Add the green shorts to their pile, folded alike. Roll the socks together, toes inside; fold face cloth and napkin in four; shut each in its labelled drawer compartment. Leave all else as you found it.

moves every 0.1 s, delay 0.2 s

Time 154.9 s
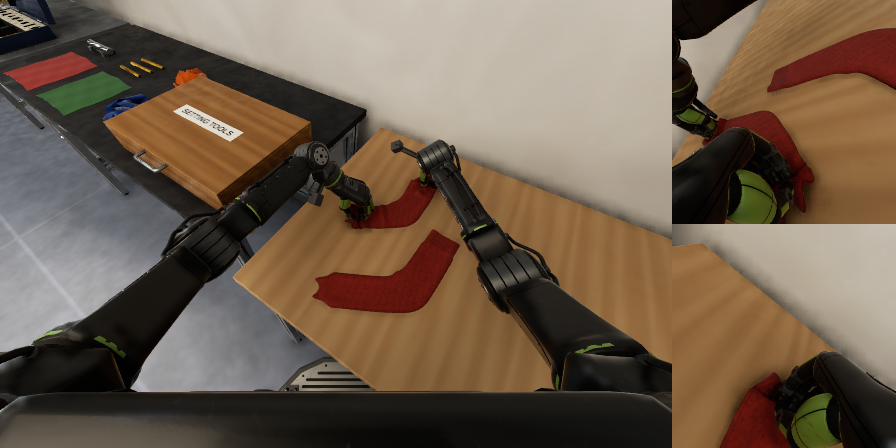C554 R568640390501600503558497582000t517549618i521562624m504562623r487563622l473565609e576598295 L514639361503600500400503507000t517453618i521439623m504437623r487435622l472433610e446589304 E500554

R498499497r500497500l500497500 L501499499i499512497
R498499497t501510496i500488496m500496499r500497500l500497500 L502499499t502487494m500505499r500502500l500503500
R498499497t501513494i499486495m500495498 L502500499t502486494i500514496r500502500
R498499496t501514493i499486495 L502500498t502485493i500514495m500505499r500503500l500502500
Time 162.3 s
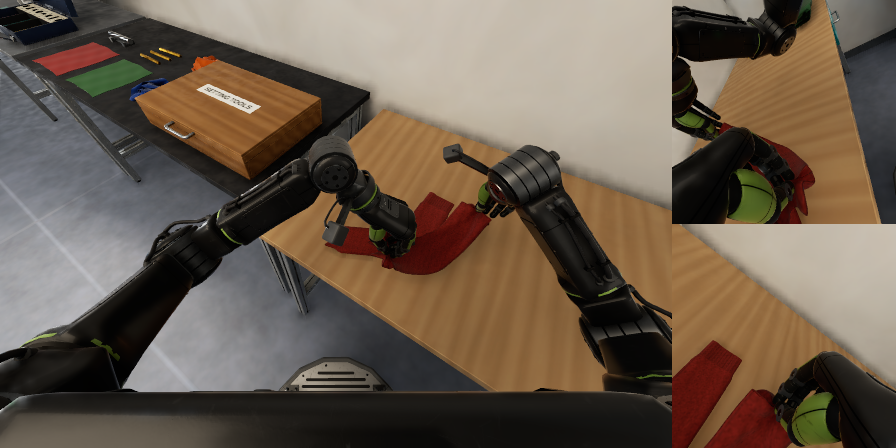C554 R579606339502600502564497577000t517551620i521560625m504556624r487554622l473555609e607596271 L526605315503600500401503515000t516453621i520439626m504443624r487446622l473444610e437592303 E500554

hold
hold
hold
hold
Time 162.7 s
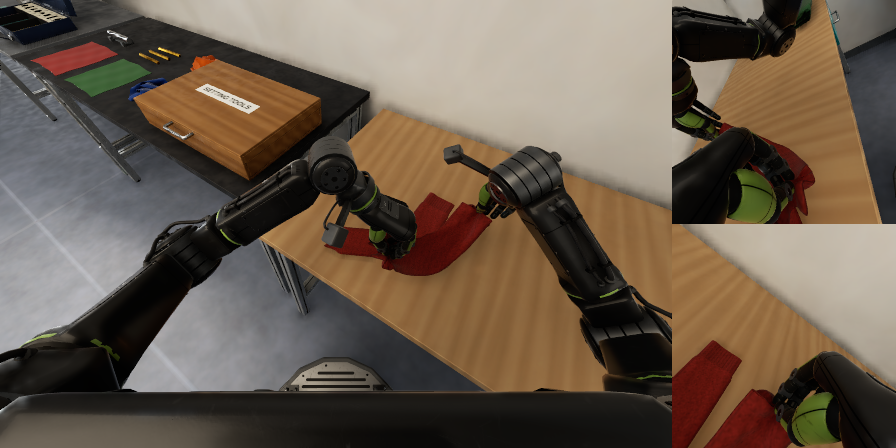C554 R579606339503600502564497577000t517551620i521560625m504556624r487554622l473555609e608596271 L526605315503600500401503515000t516453621i520439626m504443624r487446622l473444610e437592303 E500554

hold
hold
hold
hold
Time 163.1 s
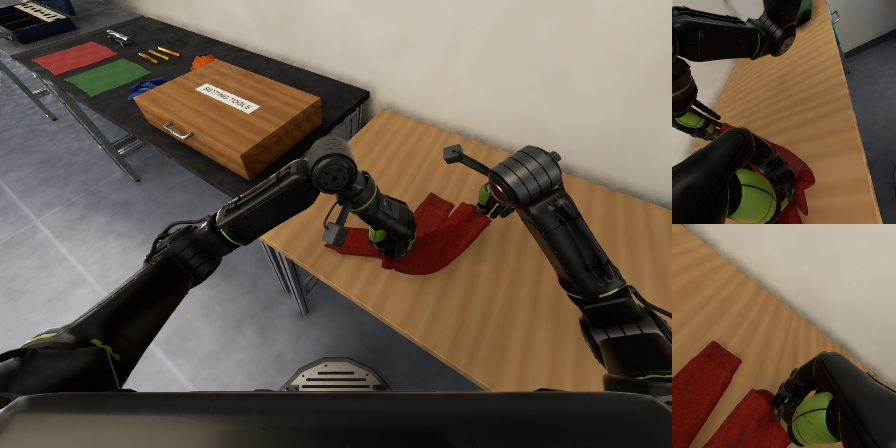C554 R579606339502600502564497577000t517551620i521560625m504556624r487554622l473555609e607596271 L526605315503600500401503515000t516453621i520439626m504443624r487446622l473444610e437592302 E500554

hold
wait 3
R498499502 L498500502
R496500506 L496500506
R495502511 L494501511
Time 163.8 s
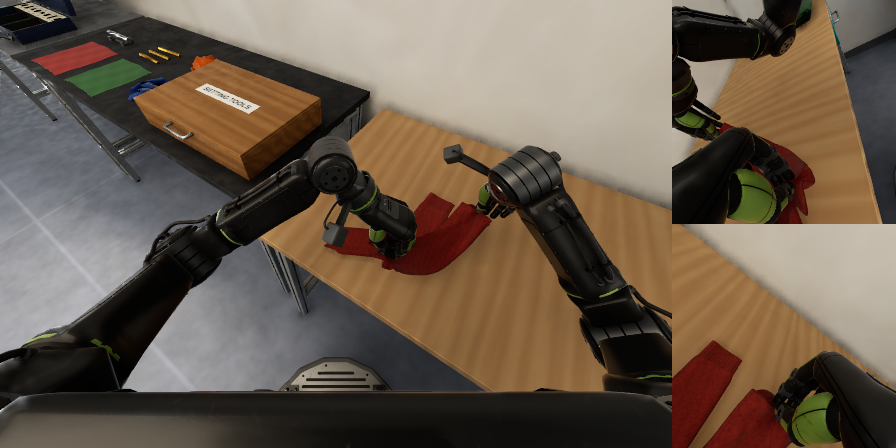C554 R579606339502600502564497577000t517551620i521560625m504556624r487554622l473555609e607596271 L526605315503600500401503515000t516453621i520439626m504443624r487446622l473444610e437592303 E500554

R494503514 L493503515
R493503514 L493504516
R493505514 L493505515
R493505514 L494506513
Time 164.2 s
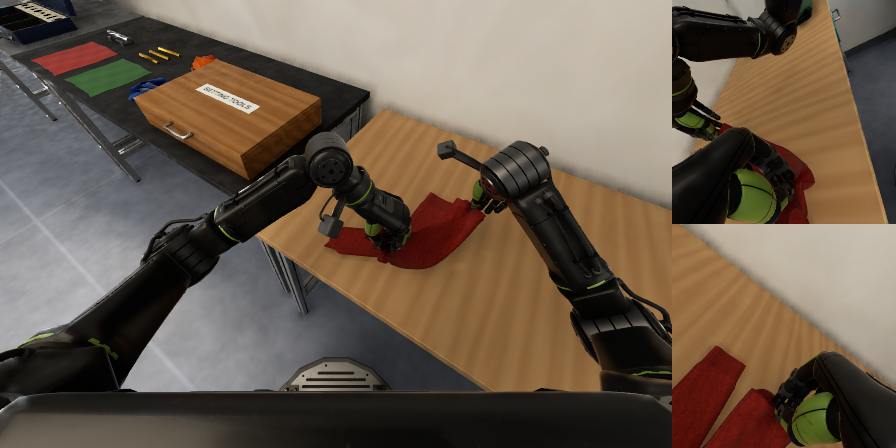C554 R578607343503600502564497577000t517551620i521560625m504556624r487554622l473555609e605597274 L524606319503600500401503515000t516453621i520439626m504443624r487446622l473444610e436591303 E500554

R493506513 L494506513
R494507512501500500500 L493507513
R494509512 L493508513
R494510511 L494510511
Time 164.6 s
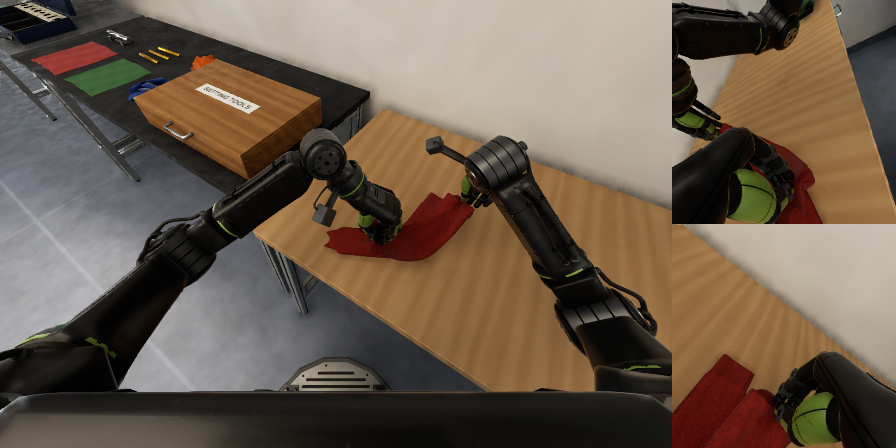C554 R575610350502600502564497577000t517551620i521560625m504556624r487554622l473555609e601598278 L522609326503600500401503515000t516453621i520439626m504443624r487446622l473444610e435591303 E500554

R494510511 L494511510
R494511510 L494512510
R494512509 L494512509
R495513508 L495513508
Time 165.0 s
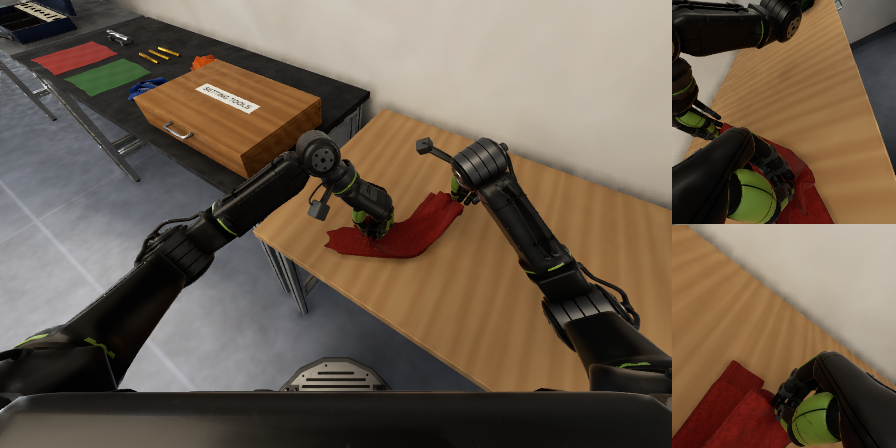C554 R572615356502600502564497577000t517551620i521560625m504556624r487554622l473555609e598599280 L519614332503600500401503515000t516453621i520439626m504443624r487446622l473444610e434591302 E500554

R495513508 L495513508
R495513507 L495513508
R496513507 L495514507
R496514507 L496514507
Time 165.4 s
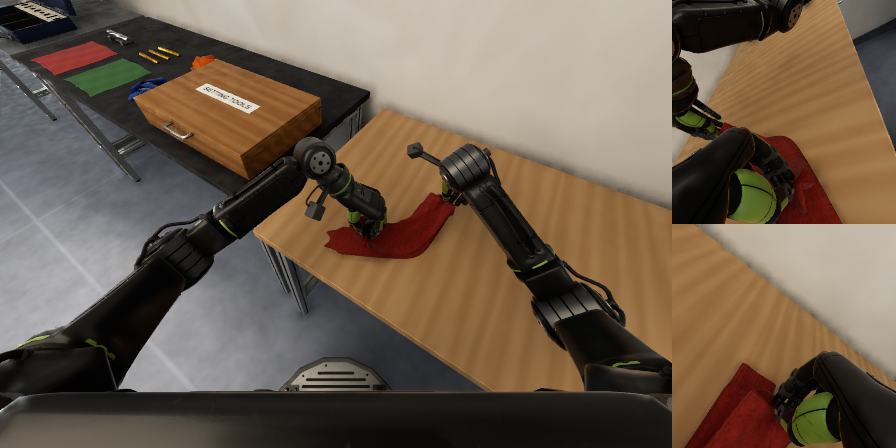C554 R570621360502600502564497577000t517551620i521560625m504556624r487554622l473555609e595600281 L517620336503600500401503515000t516453621i520439626m504443624r487446622l473444610e433593301 E500554

R496514507 L496514506
R496512505 L496513505
R497511503 L497511504
R498508502 L498508502
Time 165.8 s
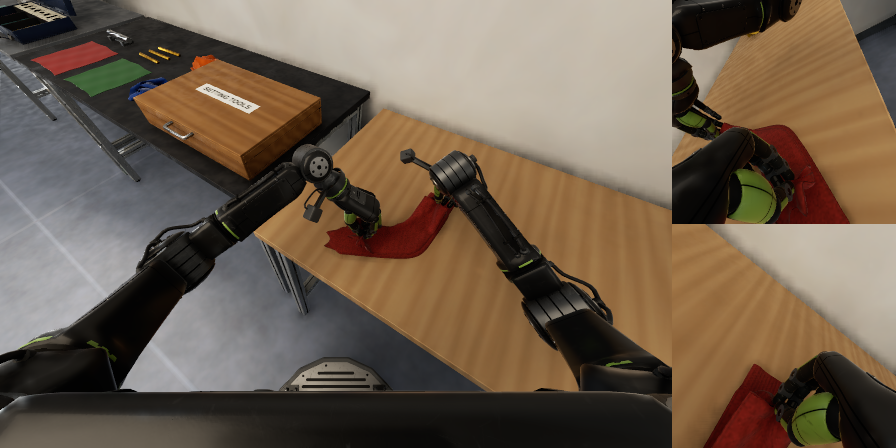C554 R569628364502600502564497577000t517551620i521560625m504556624r487554622l473555609e592602281 L516627340503600500401503515000t516453621i520439626m504443624r487446622l473444610e434594300 E500554

R498505501 L498505501
L499502500
R499499500
hold
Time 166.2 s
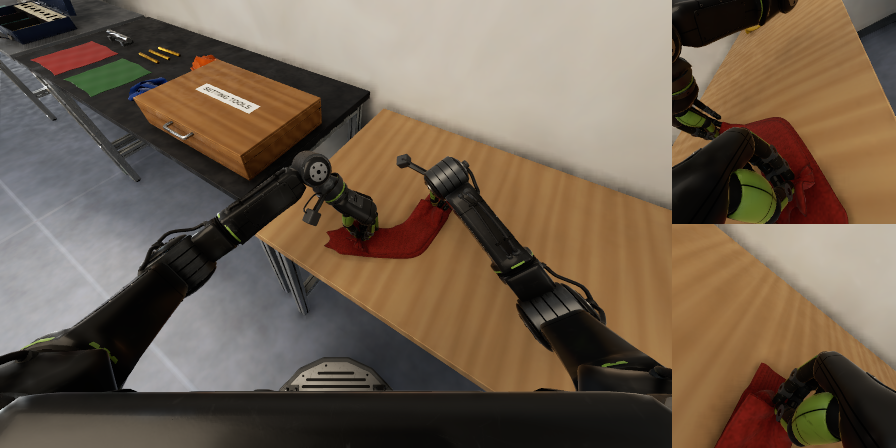C554 R568632365502600502564497577000t517551620i521560625m504556624r487554622l473555609e591603281 L515631341503600500401503515000t516453621i520439626m504443624r487446622l473444610e434595300 E500554

hold
R500502498 L500502498
R501506497 L500506497
R503508497e505500496 L500508496
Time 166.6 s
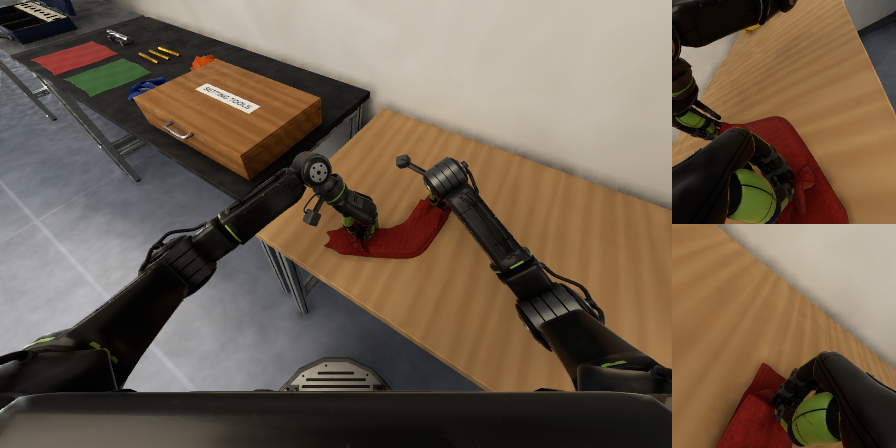C554 R568632365502600502564497577000t517551620i521560625m504556624r487554622l473555609e591603281 L515631341503600500401503515000t516453621i520439626m504443624r487446622l473444610e434595299 E500554

R503507497 L500508496499499500500
R502507497500499501500 L500508497
R502507497 L500507497
R501504498500500500500
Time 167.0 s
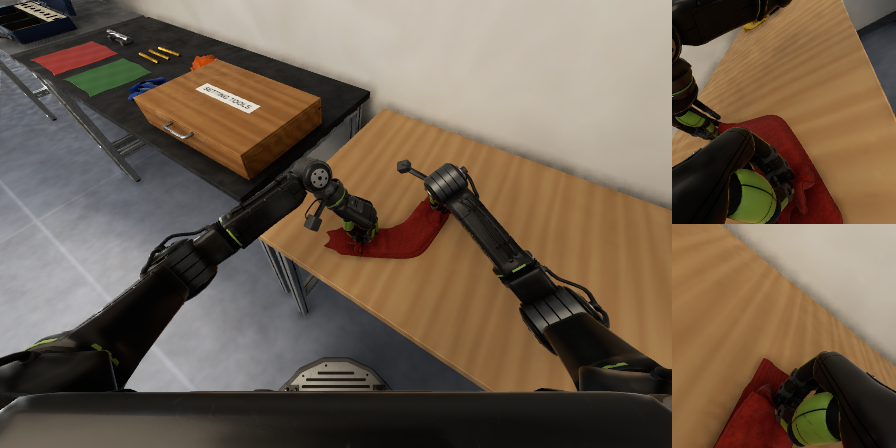C554 R569635364502600503564497577000t517551620i521560625m504556624r487554622l473555609e592603280 L515635340503600499401503514000t516453621i520439626m504443624r487446622l473444610e434597298 E500554

hold
hold
hold
Rt501513493i499485494m500496498 Lt502483492i500518494m500506498
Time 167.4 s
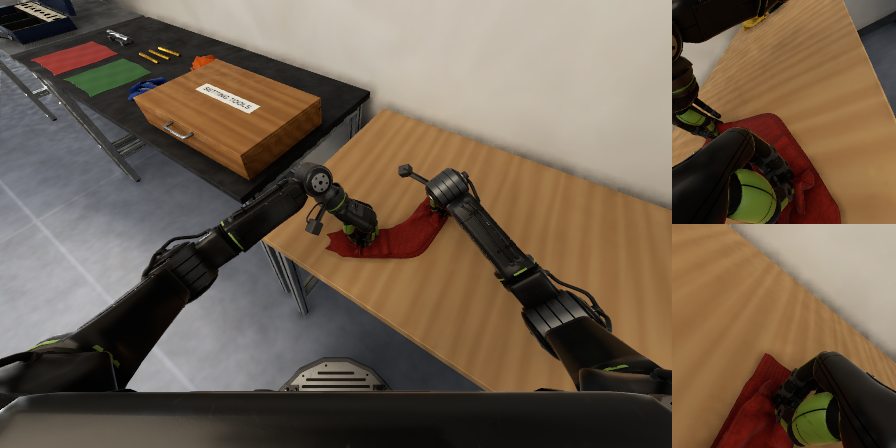C554 R570638364502600502563497577000t517551620i521560625m504556624r487554622l473555609e593604278 L516637340503600499401503514000t516453621i520439626m504443624r487446622l473444610e434597298 E500554

R500499500t501511495i499486495 Lt502484493i500517494
Rt500506497i500489496m500497499r500501500l499501500 L498499499t501490495i500514495m500504498r500499500l500499500
R501499501t499493502i500496498m500502500r500505500l499505500 L497499500t499503501i500506498m500500499r500495500l499495500
R501499501t499484504i501500500m500504501r500507500l500507500 L496499500t499512503i500501499m500497500r500493500l500495499
R501498501t499480504i500504500m500508501r500508500l501507500 L496499499t499516503i500497499m500494501r500492500l501494499
R501498501t499481503m500506501l500506500 L497499499t499516502l500494500
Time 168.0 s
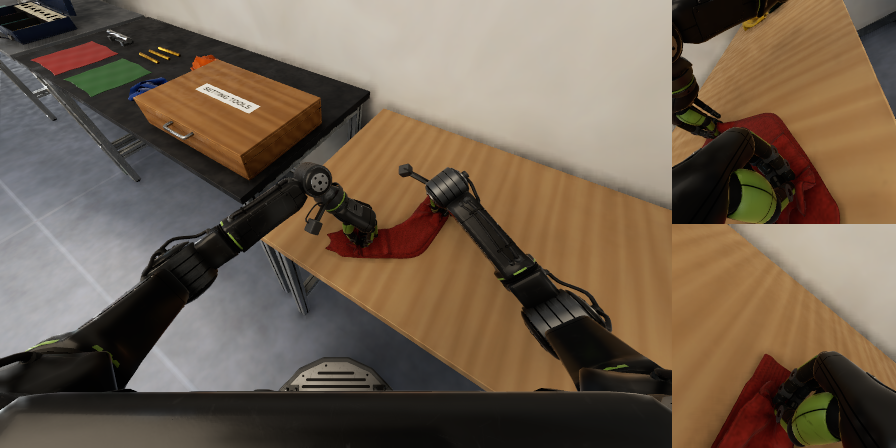C554 R570638364502600502563497577000t516549620i521559625m504556624r487555621l472557609e593604279 L515637340503600499401503514000t516454621i521440626m504442625r487445622l473443610e434597298 E500554

R501498501t499487502i500506501m500506501r500505500l500506500 L497499499t499509501i500494501m500495501r500495500l500493500
R501499501t500496500 L497499500t500504500i500496500m500497500r500496500
R501499502t500497500i500505500m500504500r500505500l500505500 L497499500t500503500i500495500m500496500r500495500l500495500
R501499502t500498500 L496499499
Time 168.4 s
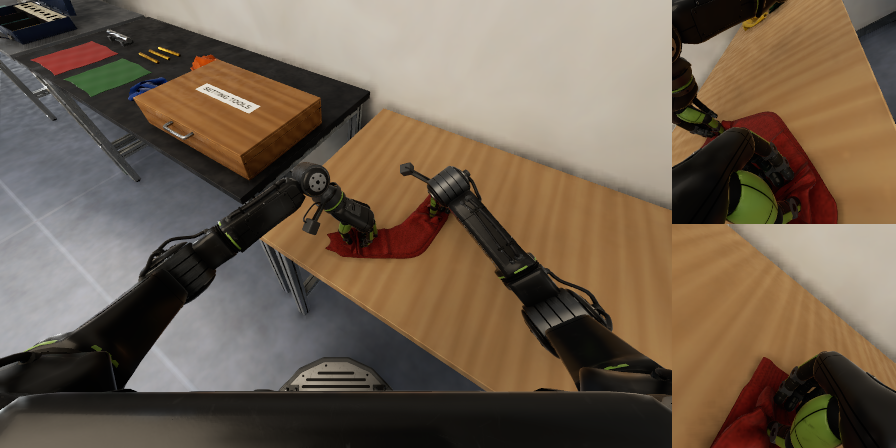C554 R571638365502600502563497577020t515528624i521563625m504563625r487563621l473565609e593603279 L514637340503600499401503514019t515471624i521437625m504437625r487437622l473435609e433597297 E500554

R501499501t500496500i500505500m500505500r500505500l500505500 L496499499t500504500i500495500m500495500r500495500l500495500
R501499500 L497499499i500497500
R501498501t500496500i500505500m500505500r500505500l500504500 L498499499t500505500i500496500m500495500r500495500l500495500
R501498501t500496500i500503500 L497499499
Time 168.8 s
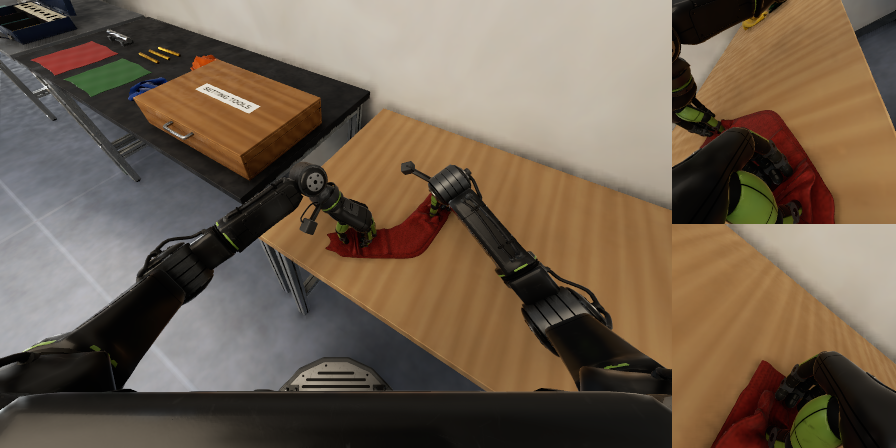C554 R572638366502600502563497577028t515525625i521568625m504568625r487569622l473571609e593603279 L513637340503600499401503514027t515474624i521432625m504432625r487431622l473430609e432598297 E500554

R501499501t500495500i500504500m500504500r500505500l500504500 L497499500t500505500i500495500m500496500r500496500l500495500
R501499501t500497500i500503500r500503500 L497499500m500497500l500497500
R501498501t500496500i500505500m500505500r500504500l500505500 L497499499t500505500i500495500m500495500r500496500l500495500
R501498501t500496500 L497498499l500497500
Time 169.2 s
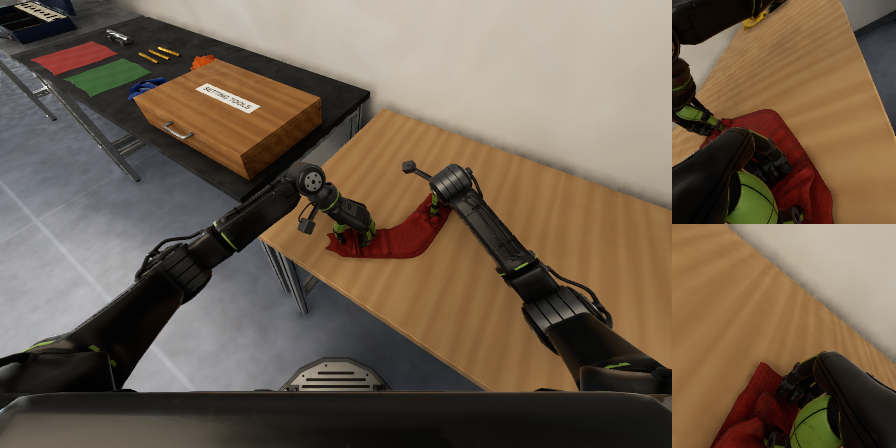C554 R573638367502600502563497577038t515520624i521573625m504573625r487574622l473575609e593603280 L512637340503600499401503514037t515479624i521427625m504427625r487426622l473424609e432598297 E500554

R501499502t500495500i500505500m500505500r500505500l500505500 L497499499t500505500i500496500m500495500r500495500l500496500
R501499502i500503500 L497499500l500497500
R501499501t500495500i500504500m500504500r500505500l500504500 L497499500t500505500i500495500m500496500r500495500l500496500
R501498501i500503500 L497499500l500497500
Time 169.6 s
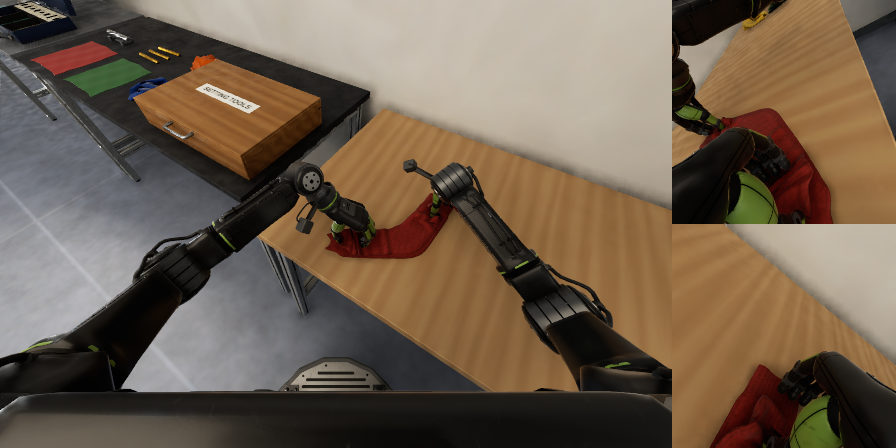C554 R573638368502600502564497577048t515516624i521578625m504578625r487578622l473580609e593602280 L511637340503600499401503514047t515484624i521422625m504422626r487422622l473420609e431598297 E500554

R501498501t501494500i500505500m500504500r500504500l499504500 L497499499t500505500i500495500m500496500r500495500l500495500
R501499501t501495500l500502500 L496499499i500497500
R501499501t500495500i500505500m500505500r500505500l500504500 Lt501505500i500496500m500495500r500496500l500496500
R501499501i500503500 L497499499l501500500
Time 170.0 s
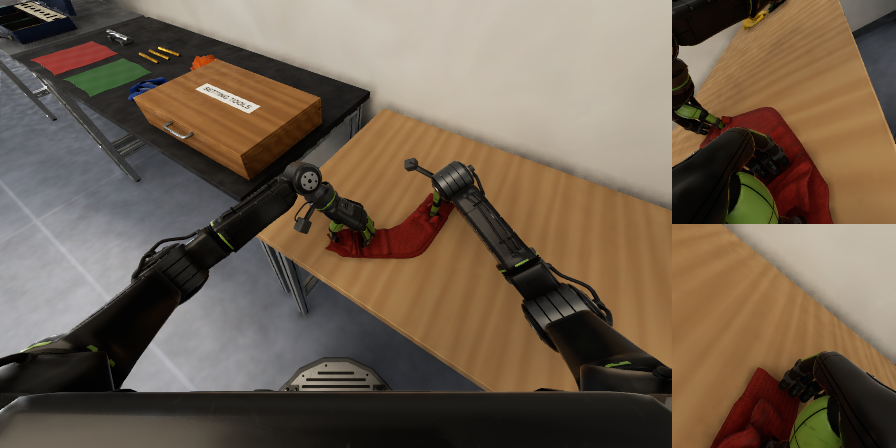C554 R574638369502600502563497577056t515511624i521582626m504582625r487583622l473584609e593602281 L510637341503600499401503514055t514488624i521418625m504418625r487417622l472416609e430597297 E500554

R501497501t500497500l500502500 L497497499l500499500
R500489500 L498491500t500501500l500499500
R499481499t500499500 L499484500
R499477499t500501500 L499481499
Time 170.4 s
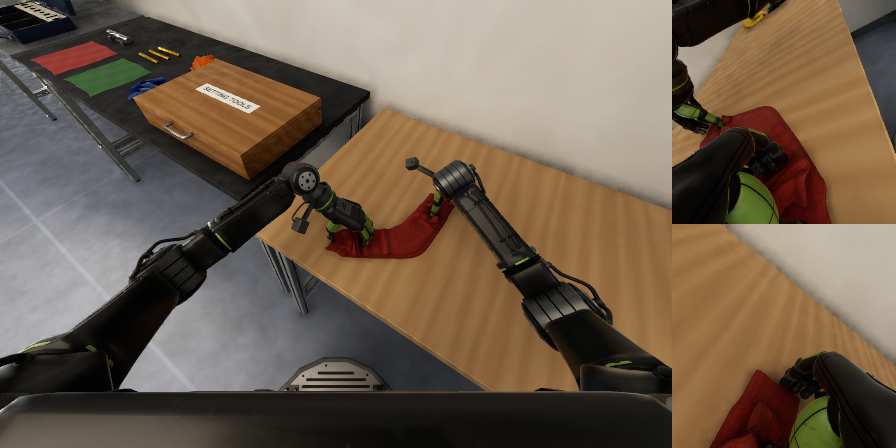C554 R575638370502600502563497577066t515506624i521587626m504587625r487588622l473589609e593602281 L509637341503600499401503514065t515493624i521413625m504413625r487413622l473412609e429597296 E500554

R499477499 L499481499
R499479499 L499483499
R499482499 L499485499
R500486499 L499488499
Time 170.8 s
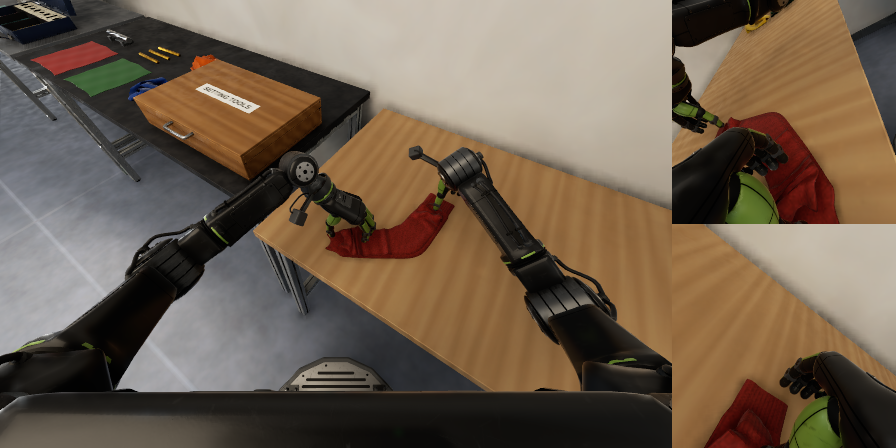C554 R575629370502600503563497577066t515506624i521587626m504587625r487588622l473589609e593600283 L509630341503600499401503514066t515494624i521413625m504413625r487413622l472410609e429595298 E500554

R500490499 L499492499
R499494499 L499495499
hold
hold
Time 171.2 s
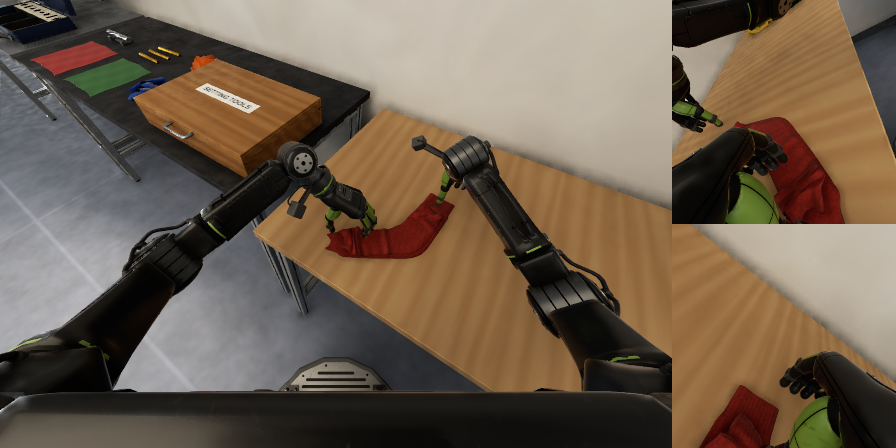C554 R575623370502600502563497577066t515506624i521587626m504587625r487588622l473589609e594598285 L509625341503600499401503514066t515494624i521413625m504413625r487413622l472410609e429594299 E500554

hold
R497500498 L499500499t500499500m500501500l500501500
R495501496 L498502499t500498500i500501500r500502500l500503500
R493503494 L496503499t500493500i500504500m500502500l500502500
R492505492 L495504499500499500500t500496500m500504500r500504500l500503500
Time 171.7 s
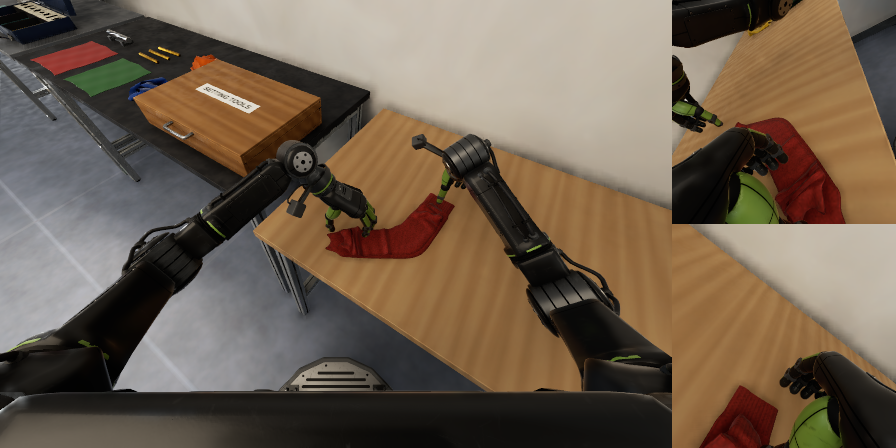C554 R575623370502600502563497577066t515506624i521587626m504587625r487588622l473589609e594598285 L509624341503600499401503514066t515494624i521413625m504413625r487413622l472411609e429593299 E500554

R491505492 L496504499t500491500i500505500
R491504492 L496504499501499499500t500498500m500504500r500504500l500503500
R491505492 L496504499t500492500i500505500
R491506492e500502498 L496504499500499500500t500499500i500503500m500504500r500504500l500504500
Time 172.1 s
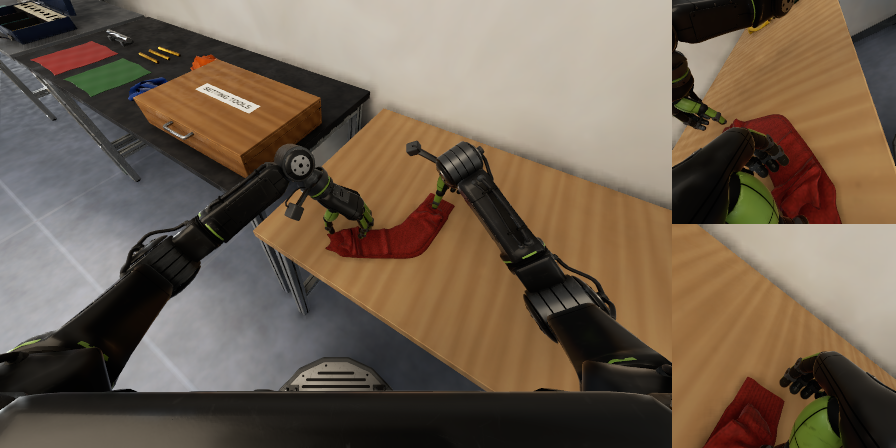C554 R572625367502600502563497577066t515506624i521587626m504587625r487588622l473589609e593600283 L507627341503600499401503513056t515488624i521417625m504416626r487416622l473415609e428594299 E500554

R492506493 L496505500t500493499i500504500m500502499
R493506493 L496506500500499499500t500499500i500503500m500505500r500504500l500504500
R493507494 L497505499500499499500t500495500i500503500m500502500l500503500
R494506495 L497505498500499500500t500488498i500507499m500504499r500504500l500503500
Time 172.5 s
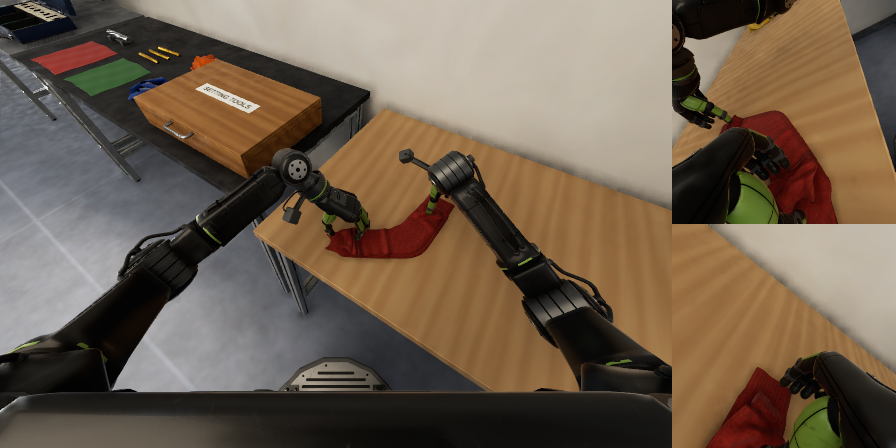C554 R568628364502600503564497577066t515506624i521587626m504587625r487588622l473589609e593601282 L506629341503600499401503512046t515482624i521422625m504420625r487420622l473419609e426595297 E500554

R496507497 L498506499500499500500t500498500i500502500m500501500l500502500
R498508498 L499507499t500492498i500506499m500504499
R500510498 L499508499t500507501i500498500m500501500
R500511499 L499509499m500501500
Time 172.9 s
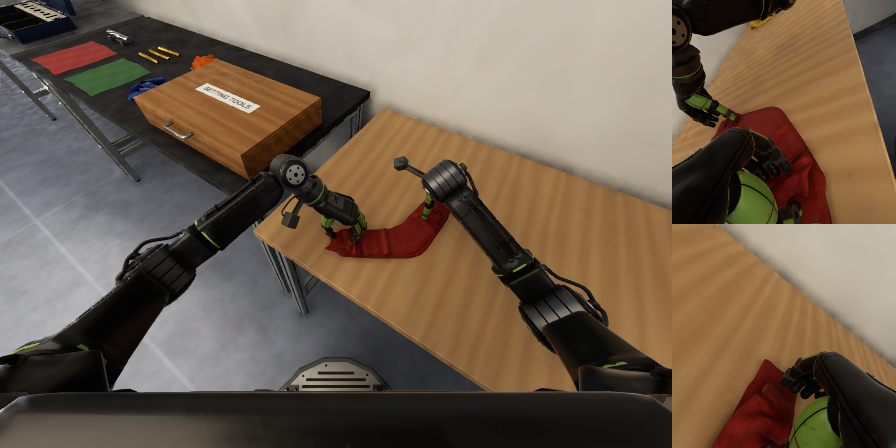C554 R566632362502600502563497577066t515506624i521587626m504587625r487588622l473589609e592603280 L505632341504600499401504510033t515473623i521428625m504424625r487425622l472422609e425597296 E500554

R500510499 L500509499m500500501
R499508499 L500508499
R499505499 L499506499
R499503499 L499504499i500500501
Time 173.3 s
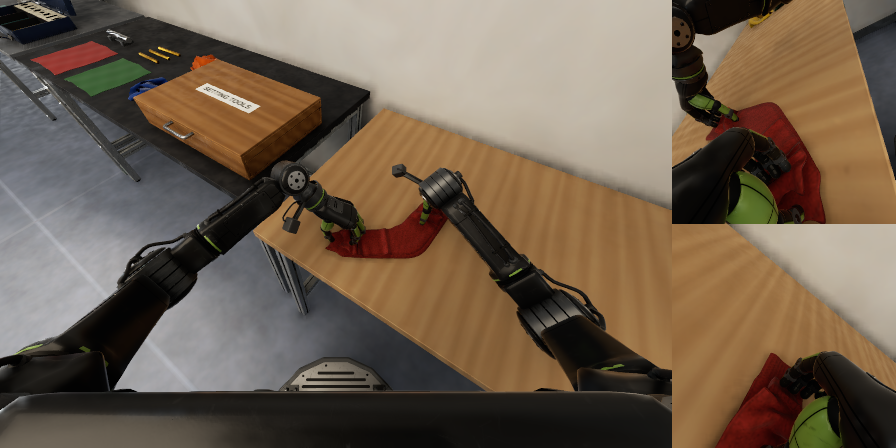C554 R566637362502600502563497577066t515506624i521587626m504587625r487588622l473589609e591604279 L505636341504600499401504510039t515479624i521426625m504425625r487425622l472423609e426598295 E500554

hold
R499500499 L499500499500499500500
Li500499500
hold
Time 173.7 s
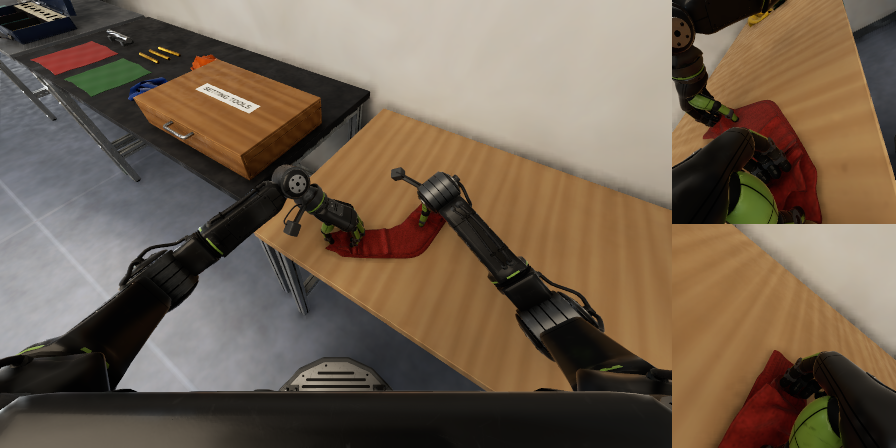C554 R566639362502600502564497577066t515506624i521587626m504587625r487588622l473589609e591605278 L505638341504600499401504510039t515480624i521426625m504426625r487425622l472423609e426599294 E500554

hold
R500500499 L499501499
R500501499 L499502499
Li500499500
Lm501500500
Lt500501500
Li500498500
hold
Rt500498500i500502500m500502500r500502500l500502499 Lt499500500i500499500r500504500l500505500
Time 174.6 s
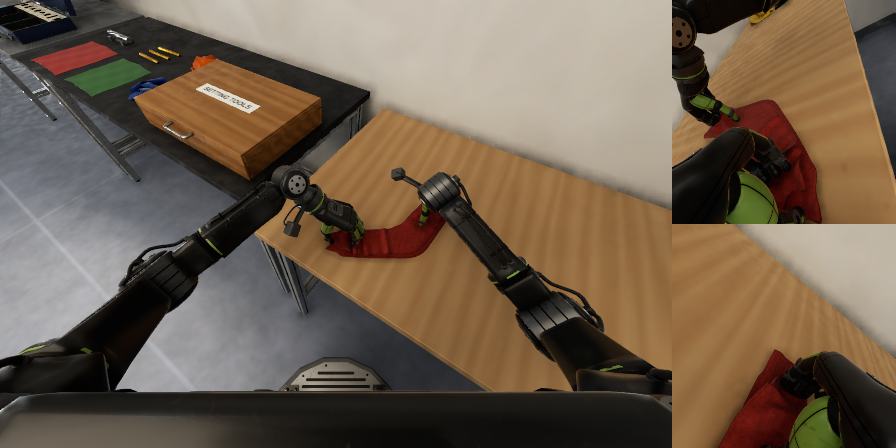C554 R566639362501600502563497577066t515506624i521587626m504587625r487588622l473589609e591605278 L505638341505600499401505509040t515480624i521426625m505426625r487425622l472423609e426599294 E500554

R500500500 L500501499t500494500i500503500m500501500r500506500l500506500
R501500501t501495500i500504500m500504500r500504500l500504499 Lt500497500m499503500r500503500l500503500
R501500501 L501501499t501492499i500504500r500502500l500502500
R501500501t501494500i500504500m500504500r500504500l500503499 L501501499t500499500m500504500
R501500501t501494500l500502499 Lt500495499m500501500r500503500l500503500
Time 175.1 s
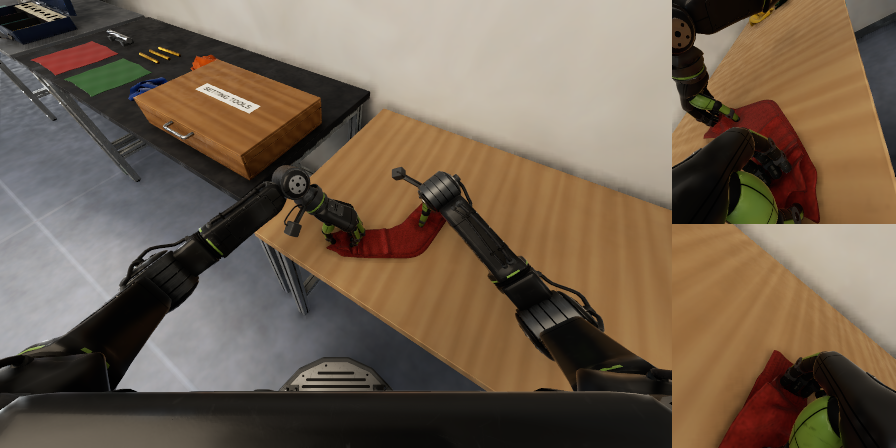C554 R566639363501600502564497577072t515504624i521590626m504590625r487591622l473592608e591605279 L505638341505600499401505509035t515477624i521428625m504427625r487430622l472428609e426599294 E500554

R501500501t501493499i500504500m500504500r500504500l500503499 L500501499t500488498i500507499m500503500l500503500
R501500501t500494499 L501501499t500498500i500501500m500500501r500503500l500503500
R501500501t500493499i500504500m500505500r500504500l499503499 Lt501492498i500506499m500503499r500503500l500502500
R501500501t500494500i500503500 L500501499t500504501i500499500m500499500l500502500
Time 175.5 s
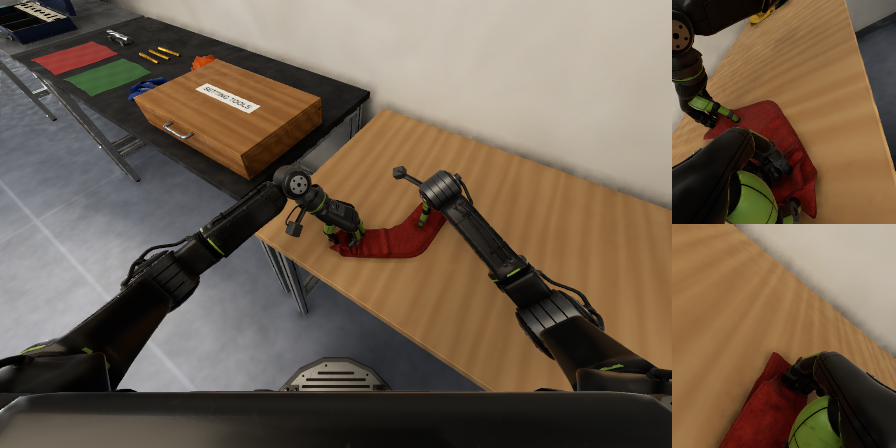C554 R567639364501600502563498577081t515498624i521594626m503594625r487595622l473596607e591605279 L506638341505600499401505509022t515468623i521432625m504430625r487432622l472431609e427599294 E500554

R501499501t500493500i500504500m501504500r500504500l500503498 L501501499t500494499i500504500m500502500
R501499501 Lt499504502i500502501m500503501
R501500501t501495499i500504500m500504500r501504500l500504498 L501501499t499501501r500502500l500502500
R501499501 L501501499i500503501m500503501
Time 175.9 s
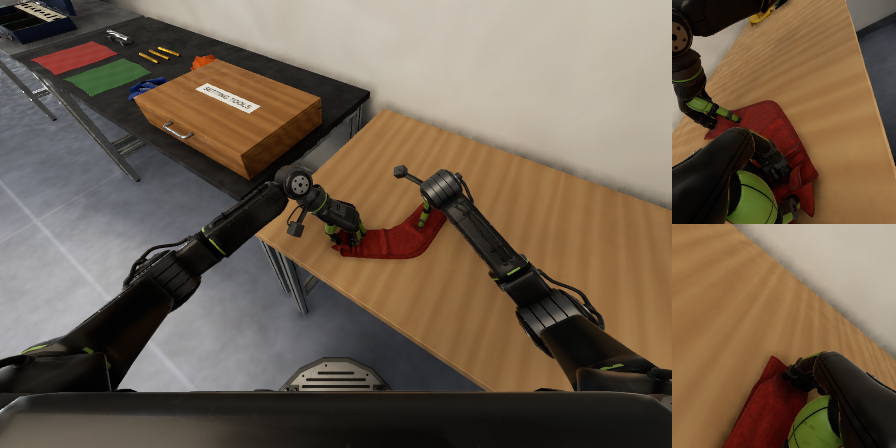C554 R567639364501600502564498577091t515492624i521598626m504598625r487599622l472598606e591604279 L506638341505600499401505509020t516468623i521434624m504432624r487435622l472433609e427599295 E500554

R501499501t500496498i500504499m500504500r500504500l499505497 Lt500499500i500504500m500504500r500503500l500504500
R501499501m500503500 L501502499m500504500
R501499501t500496498i500503499m500504500r500504500l500503498 Lt501496499i500503499m500501500r500505500l500505500
R501499502 L500502499t501486496i500507498m500502499
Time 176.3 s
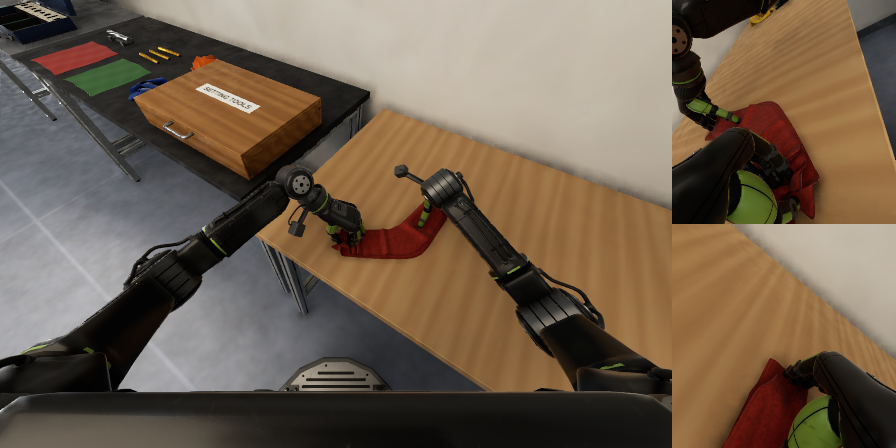C554 R568639365501600502563497577096t515487623i521602625m504602625r488603622l472601604e591604280 L507638341505600499401505509017t515469624i521438626m504436625r487437622l472435609e427599295 E500554

R501499502t500499500 L501502499t500498501i500504501m500504501r500506500l501506500
Rt500502501l499504498 L501501498t499500502i500503501m500503501r500506500l501506500
Rt501504501 L500501498t500502502i500503501m500503501r500506500l500506500
Rt501506502 Lt500497500i500505500m500504500r500506499l500506500
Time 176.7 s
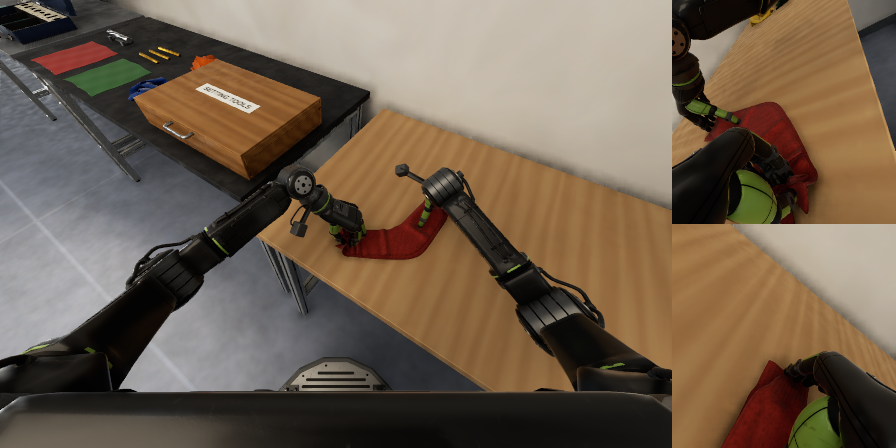C554 R569639366502600502563497577096t515484621i521605624m504606625r488607622l473601604e591604280 L508638341505600499401505509005t515461622i521442625m504440624r487442622l472440609e428599295 E500554

Rt501506502 Lt500495500i500506500m500504500r500506499l500506500
Rt500505502 Lt500495500i500506499m500504500r500505500
Rt500505501 Lt500494499i500507498m500505500
Rt500505501 Lt500491499i500503499m500505500
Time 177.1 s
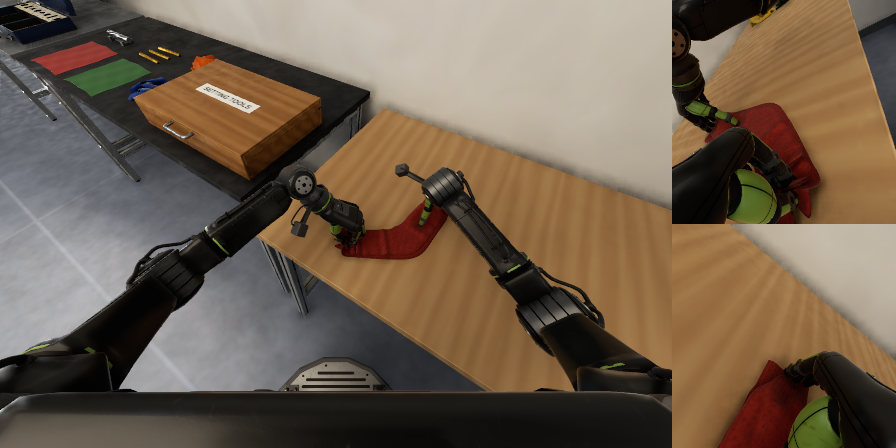C554 R569639366502600502563497577096t516488623i521605624m504606625r488607622l472605602e591604280 L508638341505600499401505509003t515463625i521447626m504444625r487451621l472449610e428599295 E500554

Lt500496499m500505500
Rt500502500 Lt501492497i499505498m500502499
Rt499501500 Lt502480492i498512495m500505497
Lt504469487i498517493m501508496
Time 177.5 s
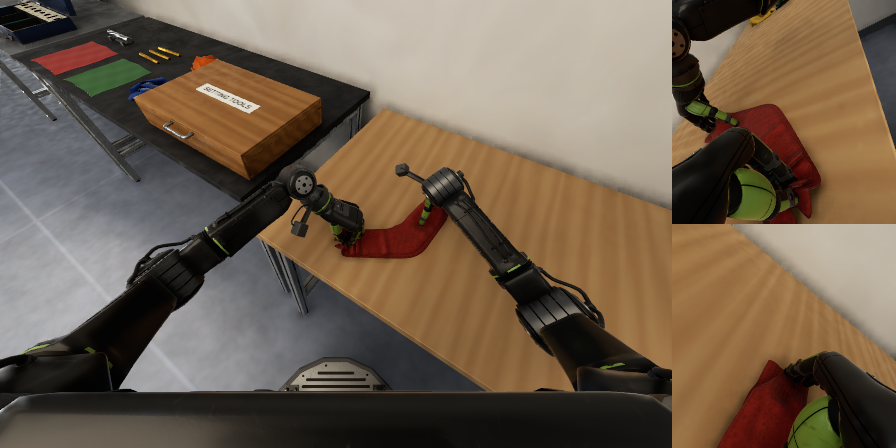C554 R569639366501600502564497577096t516492624i521605624m504606625r488607622l472605602e591604280 L508638341505600500401505509000t515463626i522448626m504447626r487453622l472451609e428599295 E500554

Lt504464483i498520491m501509495
hold
hold
Rt500501500 Lm500509496
hold
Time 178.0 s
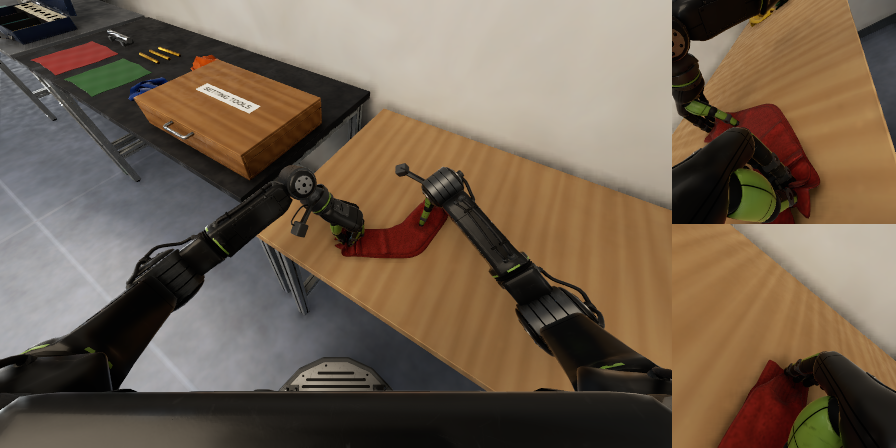C554 R569639366501600502564497577096t515491623i521605624m504606625r488607622l472605602e591604280 L508638341505600499401505509000t514461625i521447626m505447625r487453622l472451609e428599295 E500554

hold
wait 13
L500501499501500502500
L501498499501500503500
L502495498500500505500
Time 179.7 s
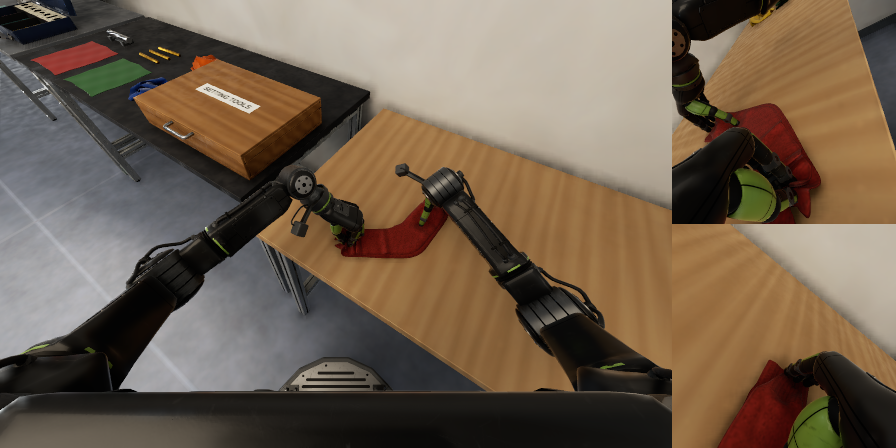C554 R569639366501600502564497577096t516491623i521605624m504606625r488607622l472605602e591604280 L508638341504600500400504509000t514461625i521447626m504448625r487453622l472451609e428599295 E500554

L503492498500500506500
L504489499501500506500
L504489499501500507500
L504490499501500506500
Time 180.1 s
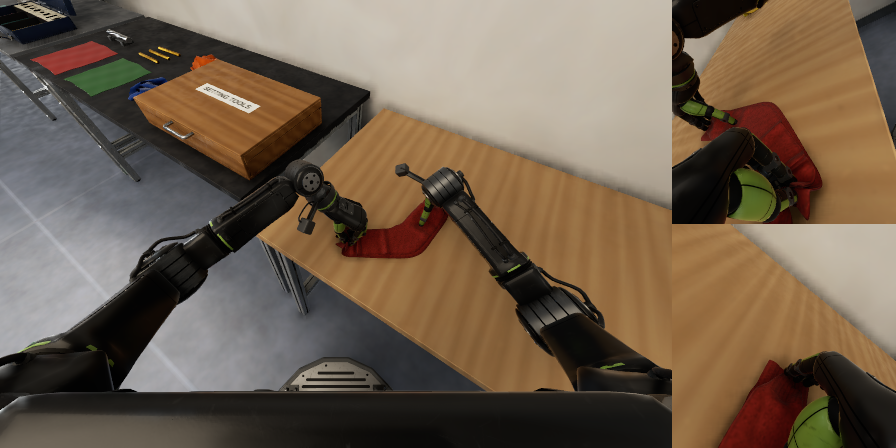C554 R569639366501600502564497577096t515491623i521605624m504606625r488607622l472605602e591604280 L509636341498600500400498509000t514461625i521447626m504448625r487453622l472451609e430597297 E500554

L503492499501501505500
L502493499501501504500
Rt499502500 L501495499500500503500
L500497499
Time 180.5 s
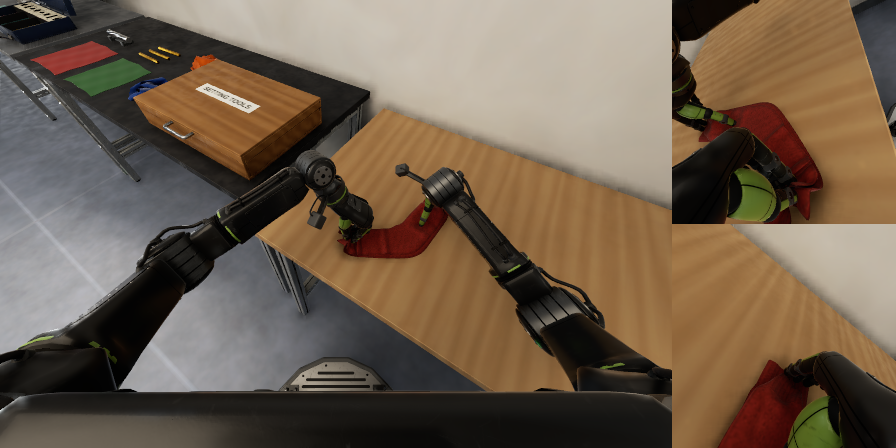C554 R569639366501600502564497577096t516491623i521605624m504606625r488607622l472605602e591604280 L511632341488599502401488510000t515460625i521447626m504448625r487453622l472451609e433594300 E500554

hold
Rt500502501
hold
hold
Rt500501500
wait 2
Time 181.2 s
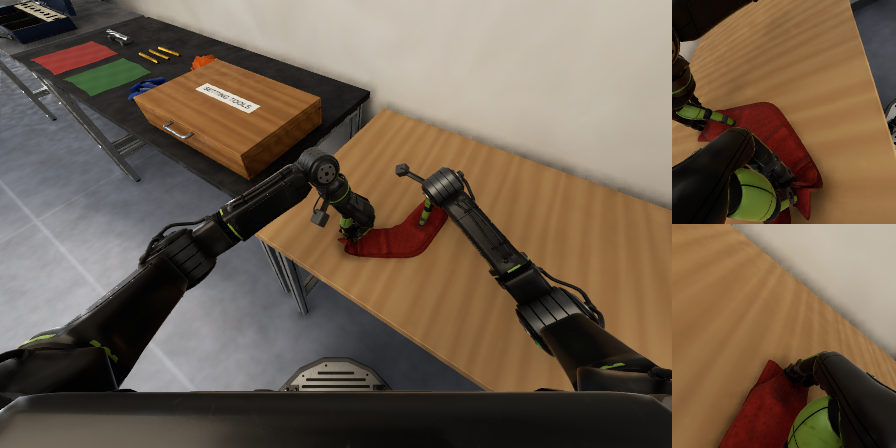C554 R569639366501600502564497577096t515492623i521605624m504606625r488607622l472605602e591604280 L511631340486599501401486509000t515460625i521447626m504448625r487453622l472451609e434593301 E500554

hold
hold
hold
Rt501501500
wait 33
R499490499
R499481499500499499500
R500474498501498499500t500498501
R503470495503497498500t499496500
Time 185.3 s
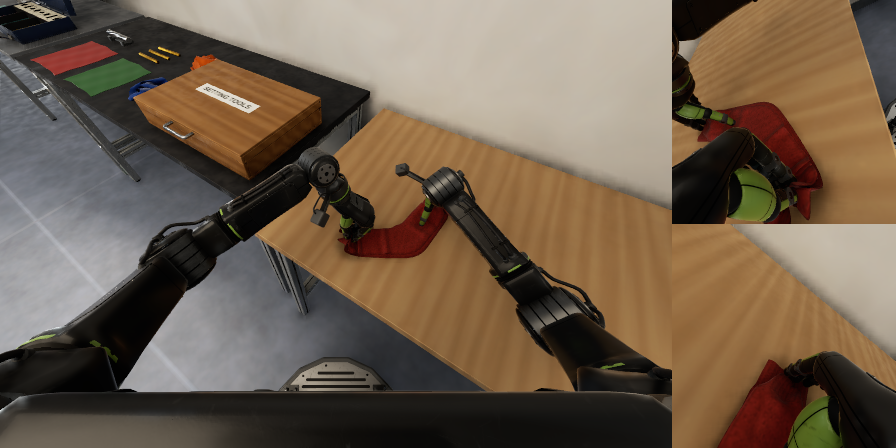C554 R569638366502600502563497577096t516492623i521605624m504606625r488607622l472605602e591604280 L511631340486599501401486509000t515460625i521447626m504448625r487453622l472451609e434593301 E500554

R511473486506495496500e521493489
R518480476507494495500e531493476
R522485471506494496500t500499500
R524486471506495497500
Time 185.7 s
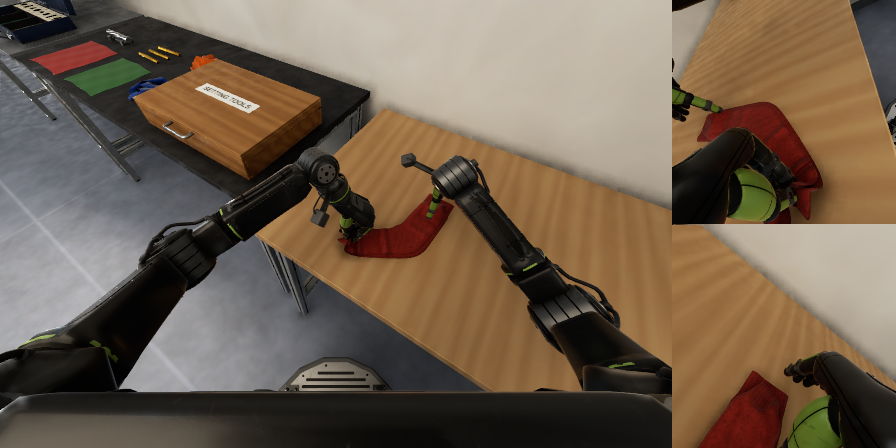C554 R571627363505600507559491580096t515489623i521605624m504606625r488607622l472605602e597601278 L511631340486599501401486509000t515460625i521447626m504448625r487453622l472451609e435593301 E500554

R525487470505496497500 L499499499
R524488470504496497500
R524488470504496497500
R524489470504497497500
